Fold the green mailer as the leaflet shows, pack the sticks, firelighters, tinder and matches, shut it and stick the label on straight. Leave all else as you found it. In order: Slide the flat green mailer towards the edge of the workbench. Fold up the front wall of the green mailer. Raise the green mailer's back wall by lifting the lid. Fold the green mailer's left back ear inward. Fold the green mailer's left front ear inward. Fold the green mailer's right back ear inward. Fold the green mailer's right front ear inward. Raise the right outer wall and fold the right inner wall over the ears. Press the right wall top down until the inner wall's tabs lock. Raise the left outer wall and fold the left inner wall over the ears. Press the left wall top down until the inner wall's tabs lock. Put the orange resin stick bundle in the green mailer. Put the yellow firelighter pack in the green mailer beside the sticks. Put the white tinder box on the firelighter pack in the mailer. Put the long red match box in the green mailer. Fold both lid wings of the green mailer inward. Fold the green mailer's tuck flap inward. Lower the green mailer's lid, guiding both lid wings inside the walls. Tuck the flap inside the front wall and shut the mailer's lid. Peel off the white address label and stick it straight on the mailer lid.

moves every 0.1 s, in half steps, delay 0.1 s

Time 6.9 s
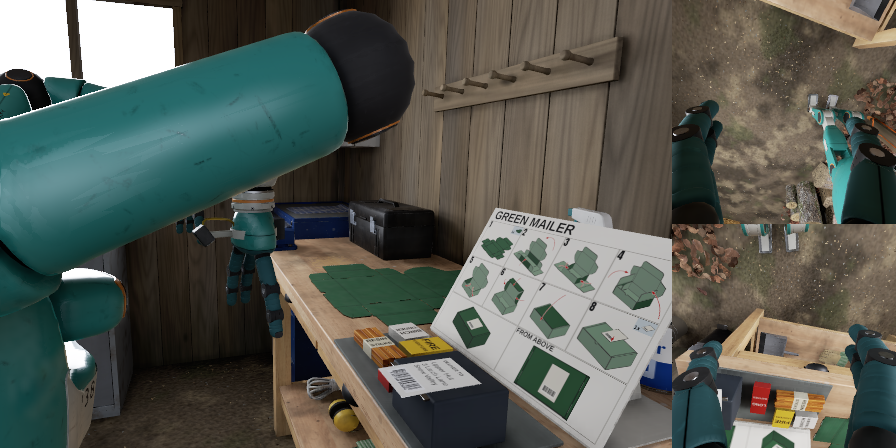C509 R470551403500600501447499585126t500425646i512574647m488574647e502481336 L420539486499600499553499415126t500575645i512426647m488426647e349469465

L502498499
hold
hold
hold
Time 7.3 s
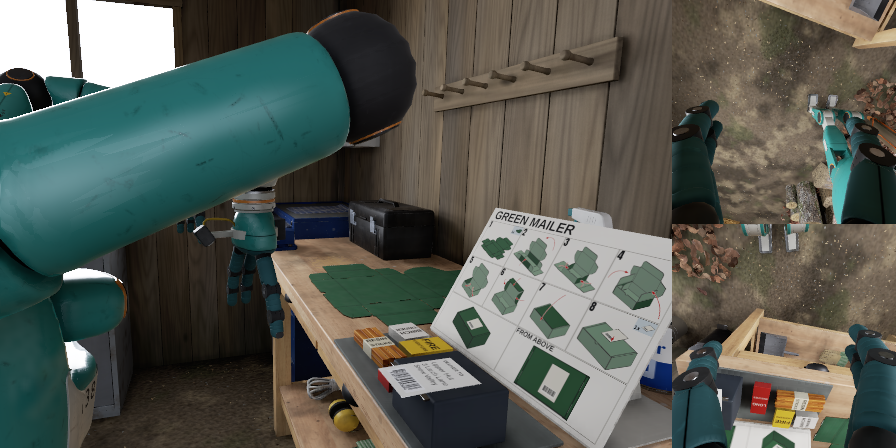C509 R470551403500600501447499585126t500425646i512574647m488574647e502481336 L420539486499600499553499415126t500575645i512426647m488426647e350468465

R500500500
B500502500
B501504499
B502506498
B502508498
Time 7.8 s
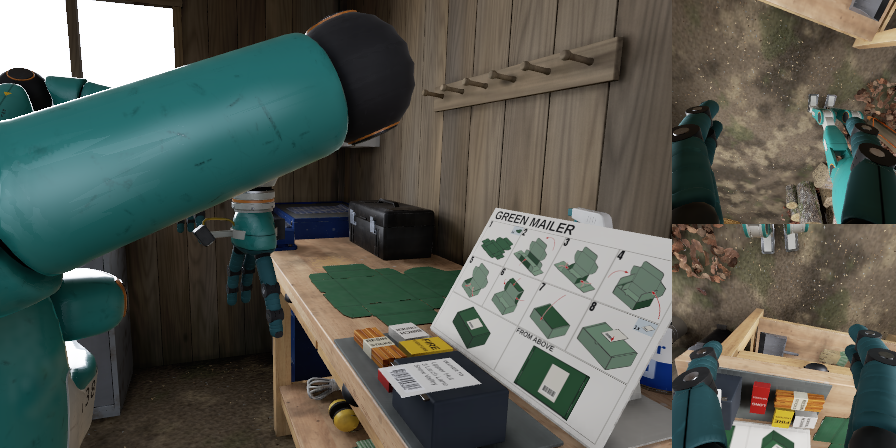C509 R470551404500600501448499585126t500425646i512574647m488574647e501481337 L420538487499600499552499415126t500575645i512426647m488426647e349468466

B503510498
B504512498
B504515497
B504517496
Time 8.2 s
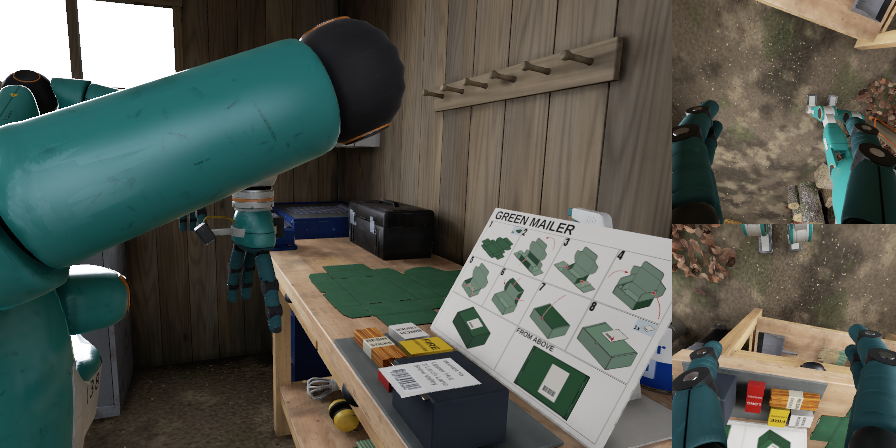C509 R469551408500600501448499585126t500425646i512574647m488574647e500481340 L419538491499600499552500414126t500575645i512426647m488426647e349468470

B505518496
B505520496
B506522495
B507524494
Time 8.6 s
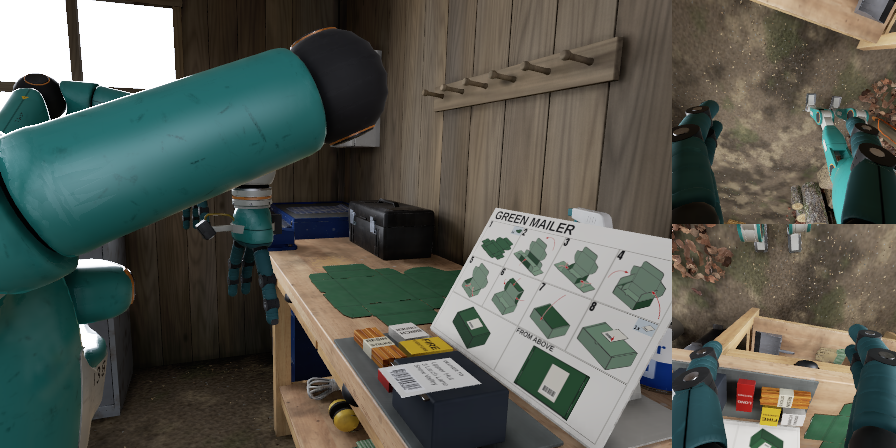C509 R467551416500600501449499586126t500425646i512574647m488574647e498481347 L419538499499600499551500414126t500575645i512426647m488426647e348468478

B507526494
B507528494
B508529494
B508530494
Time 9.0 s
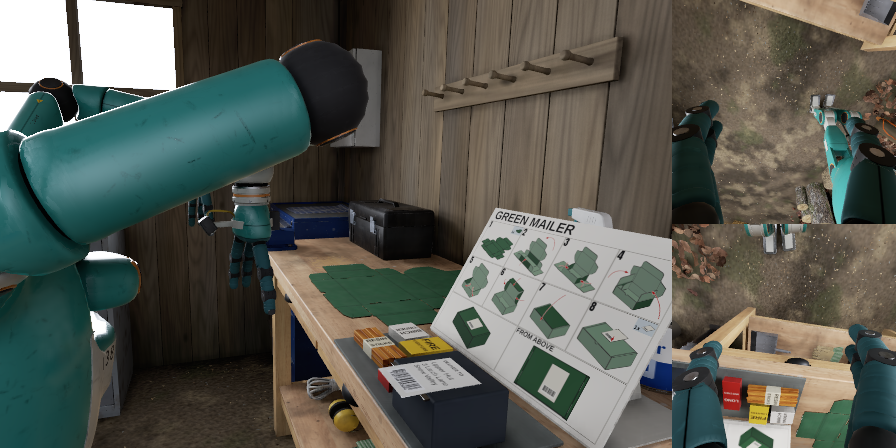C509 R464551428500600501451499587126t500425646i512574647m488574647e493481359 L418538512499600499549499413126t500575645i512426647m488426647e347468494

B509531493
B509533492
B509534492
B509535493
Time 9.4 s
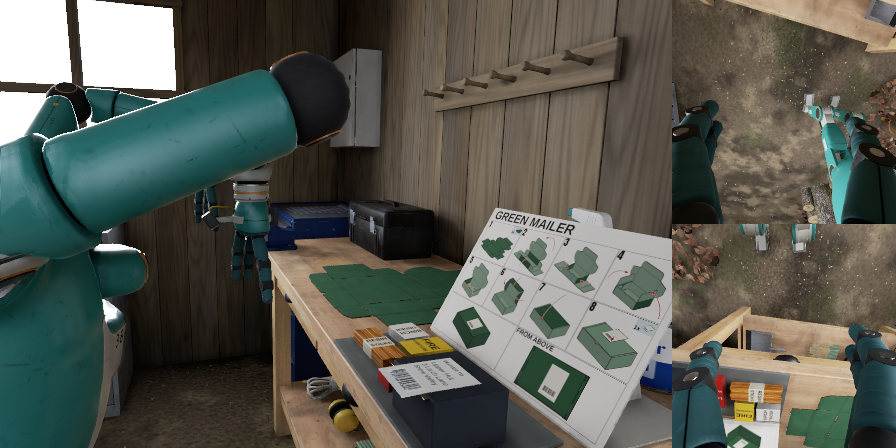C509 R462551440500600501453499588126t500425646i512574647m488574647e489481371 L418539526499600499547499412126t500575645i512426647m488426647e346468510

B510536493
B511537492
B511538491
B510538491
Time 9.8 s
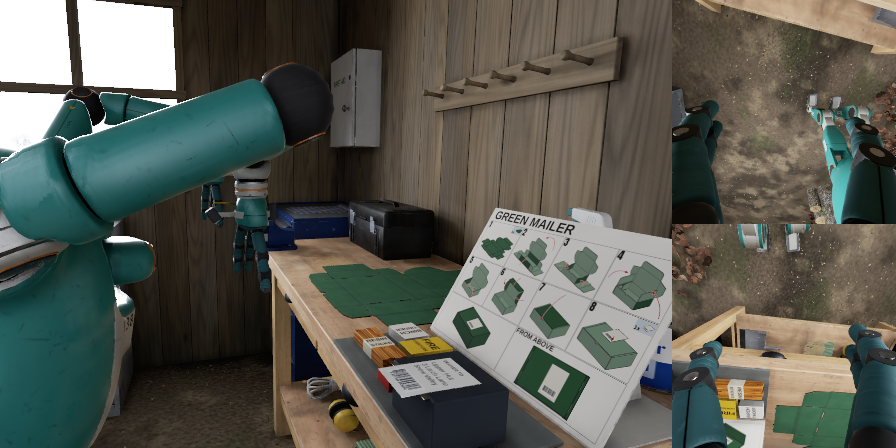C509 R460551453500600501455499589126t500425646i512574647m488574647e486481382 L417538540499600499545499411126t500575645i512426647m488426647e345468523

B510539492
B511539492
B511539491
B511540491
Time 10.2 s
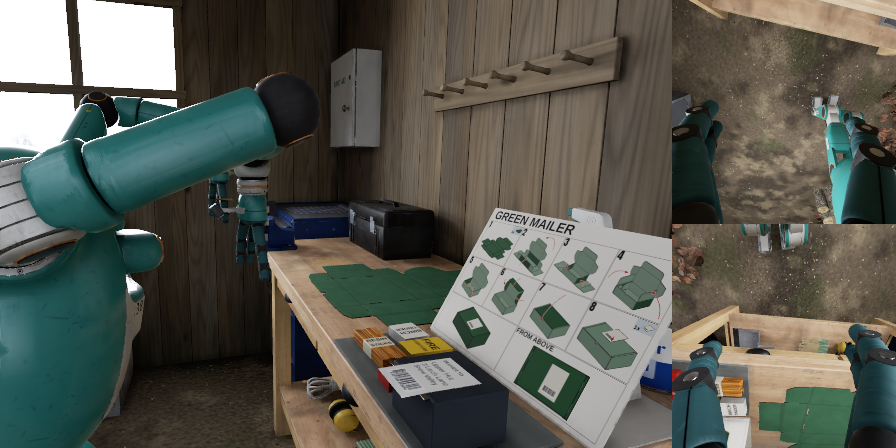C509 R457551471500600501458499591126t500425646i512574647m488574647e481481400 L417538559499600499542499409126t500575645i512426647m488426647e345468546

B511540491
L498500501 B511539491
B511539491
B510539492
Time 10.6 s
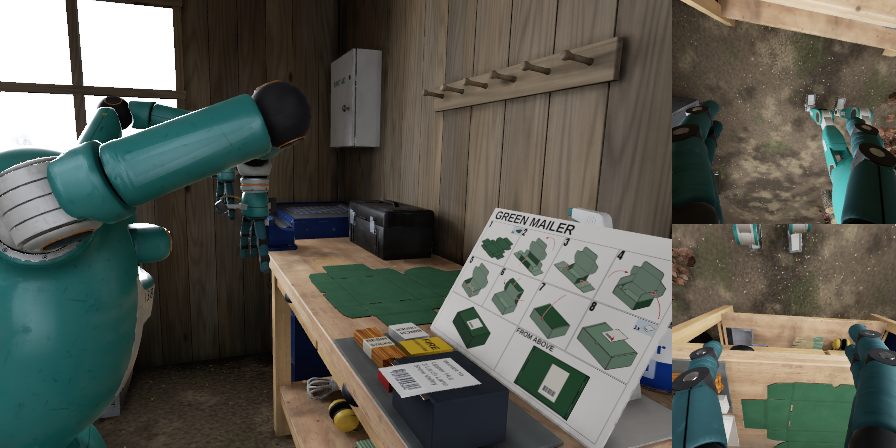C509 R456551486500600501460499592126t500425646i512574647m488574647e477481415 L418539575499600499540499408126t500575645i512426647m488426647e345468565

B510539492
B510538492
B510537492
B510536492
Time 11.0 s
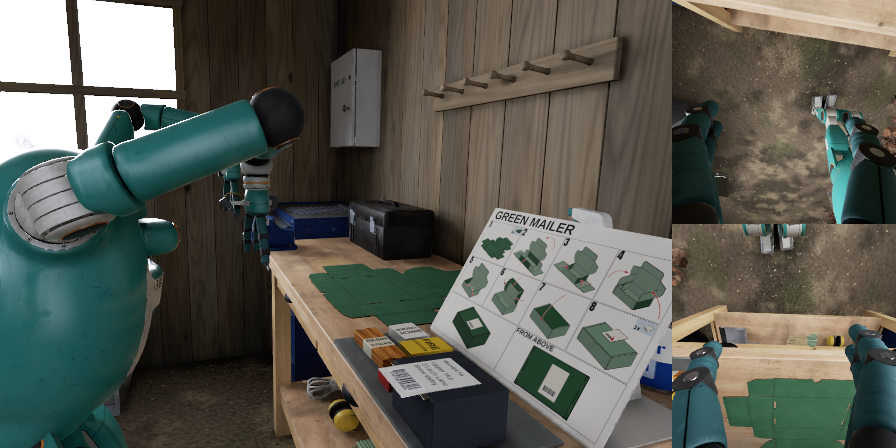C509 R454551500501600501462499593126t500425646i512574647m488574647e475481427 L418539590499600499538499407126t500575645i512426647m488426647e345468578

B510536492
B510535492
B509533493
B509532493
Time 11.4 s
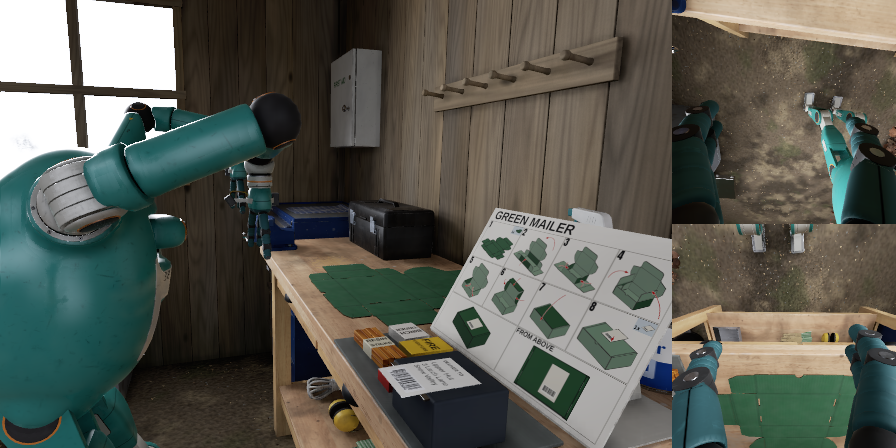C509 R453551516500600501465499594126t500425646i512574647m488574647e471481444 L420539607499600499535499406126t500575645i512426647m488426647e347468599

B509531493
B508529493
B507527494
B507526494
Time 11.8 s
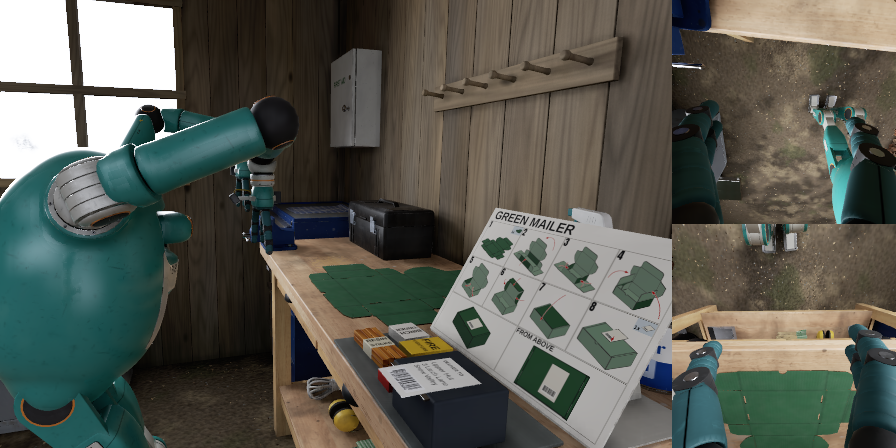C509 R453551528500600501467499594126t500425646i512574647m488574647e470481455 L421539619499600499533499406126t500575645i512426647m488426647e348468613

B507525495
B506523495
B505521495
B505519496
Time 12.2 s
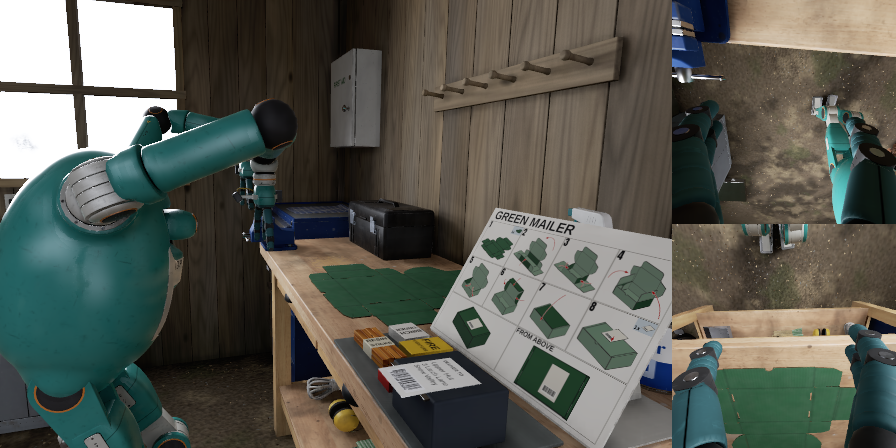C509 R453551537500600501468499595126t500425646i512574647m488574647e468481464 L423539629499600499532499405126t500575645i512426647m488426647e349468624

B505517497
B504515497
B504513497
B503511497
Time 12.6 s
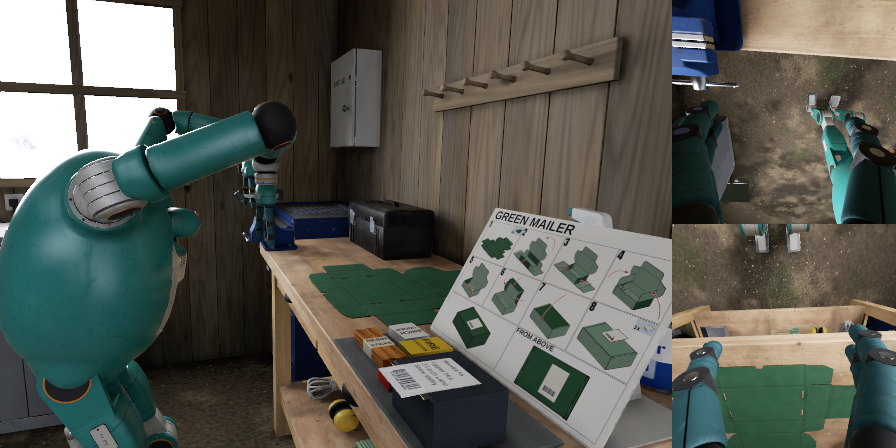C509 R453551543501600501469499595126t500425646i512574647m488574647e467481470 L423539635499600499531499405126t500575645i512426647m488426647e350468631

B502509498
B502507499
B501505499
hold
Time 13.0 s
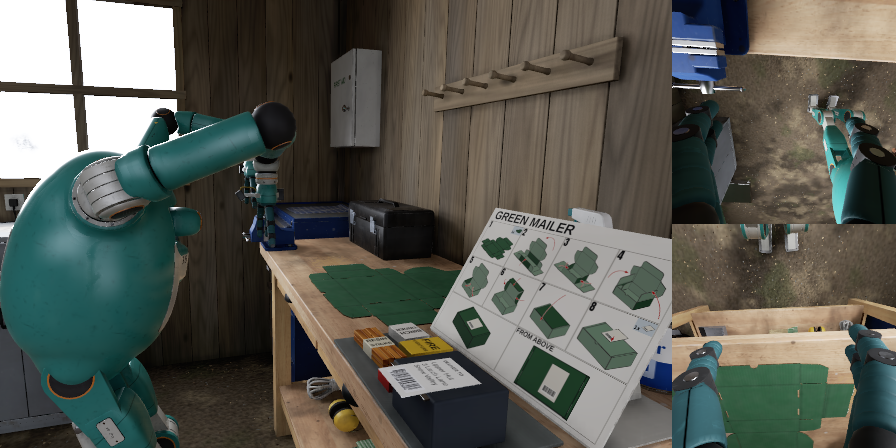C509 R453551546501600501469499595126t500425646i512574647m488574647e467481473 L424539638499600499530499405126t500575645i512426647m488426647e350468635

hold
hold
hold
hold
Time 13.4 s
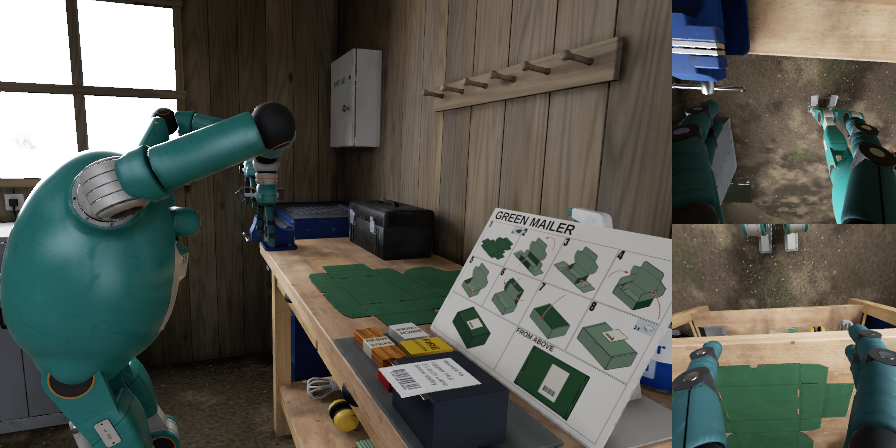C509 R452551546501600501469499595126t500425646i512574647m488574647e467481473 L424538638499600499530499405126t500575645i512426647m488426647e350468635

hold
hold
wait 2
L503502495497498499500
L504506486490496495500
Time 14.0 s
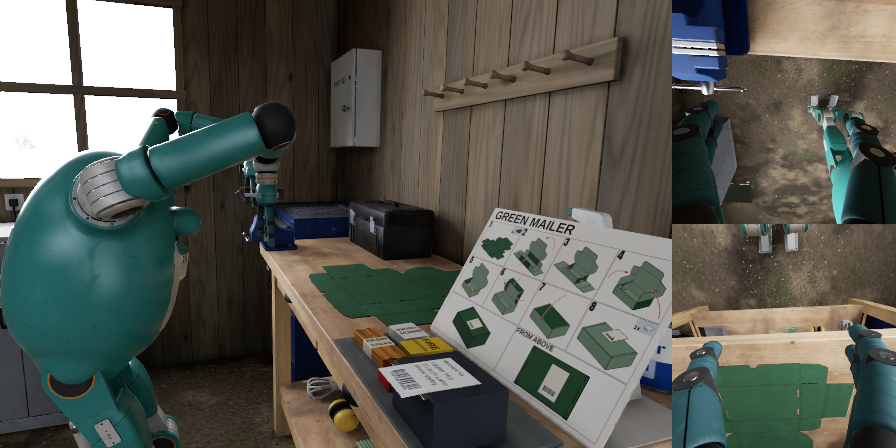C509 R452551546501600501469499595126t500425646i512574647m488574647e467481473 L424539638499600499530499405126t500575645i512426647m488426647e350468635

L507508477485492492500e490510508
L511508469478488490500e490510508
L516508459472484486500e487516511
L522508451465480484500e482522514
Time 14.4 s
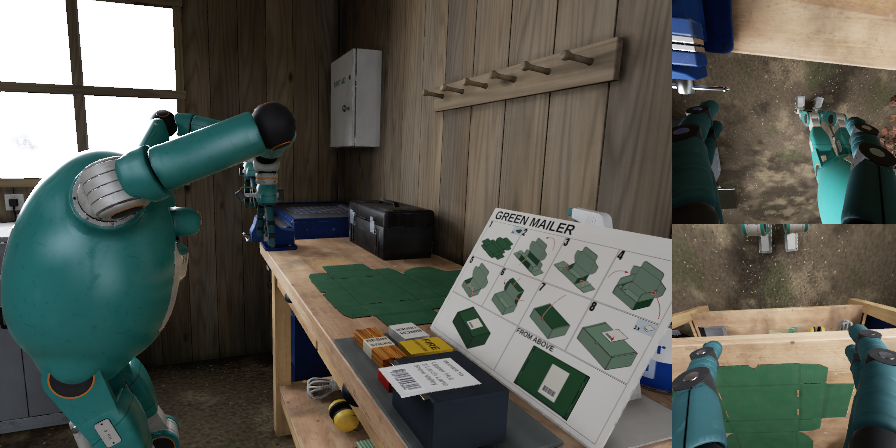C509 R452551546501600501469499595126t500425646i512574647m488574647e467481473 L426540633505599488536487407126t500575645i512426647m488426647e349470636

L525504443458476482500e483528518
L529496436452472482500e480534521
L534486432446468484500e482538521
L541478432438466485500e482544523
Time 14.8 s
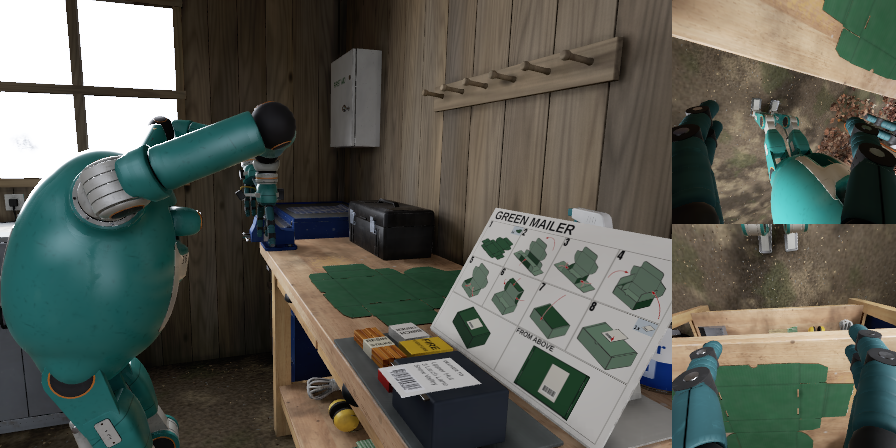C509 R453551546501600501469499595126t500425646i512574647m488574647e467481473 L432540620522590462548456424126t500575645i512426647m488426647e345476640

L548468434432462487500e485550526
L550456439427458490500e487554523
L551450450421456497500e489558525
L556446460417454502500e498566526
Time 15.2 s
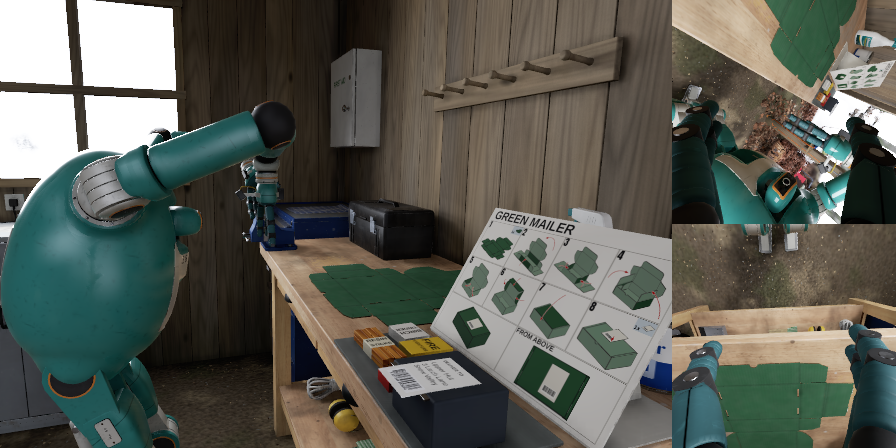C509 R453551546501600501469499595126t500425646i512574647m488574647e467481473 L444531604549554431559422480126t500575645i512426647m488426647e341489646

L566442476414452507500e504570524
L571444491411452512500e511568522
L574458507410452521500e519566519
Re500500500 L578474519415454528500e530566515
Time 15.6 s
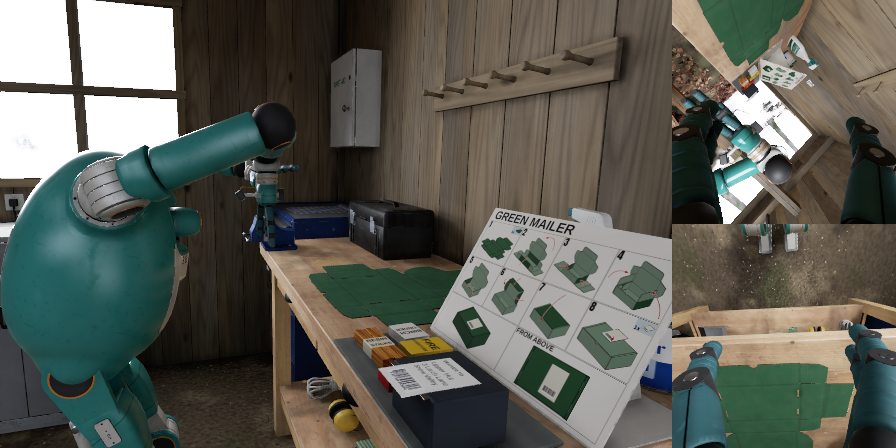C509 R452551546501600501469499595126t500425646i512574647m488574647e467481473 L459518600573512432558438552126t500575645i512426647m488426647e344504651

L580494524422456532500e540560512
L578510525433458535500
L573528518445462539500
L566538510454468540500
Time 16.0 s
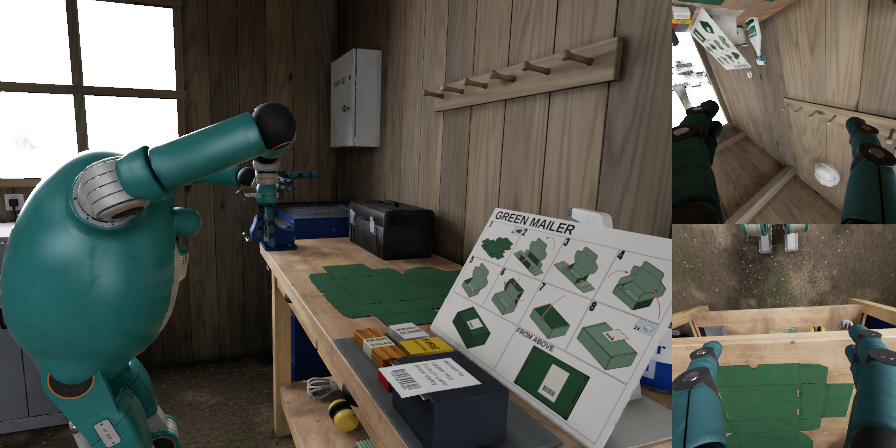C509 R453551546501600501470499595126t500425646i512574647m488574647e467482473 L477517605590501457543493590126t500575645i512426647m488426647e354515653

L556548498460472545500e563524498
L547556484467474547500e564520496
L534562470474478549500e566510491
L521558461478482549500e566500489
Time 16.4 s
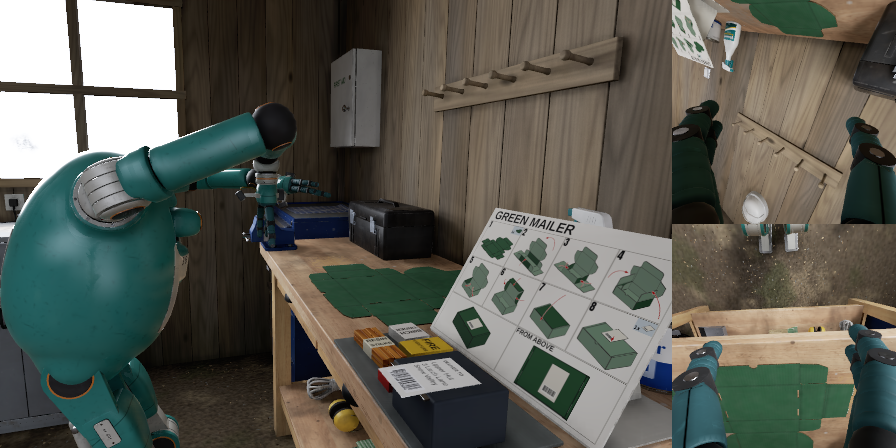C509 R452551546501600501469499595126t500425646i512574647m488574647e467481473 L488529604594522473520531593126t500575645i512426647m488426647e368519652

L508562453485486551500e565494487
L498562450491490549500e565490485
L490548451496492546500e560482482
L481550454500492544500e555484482
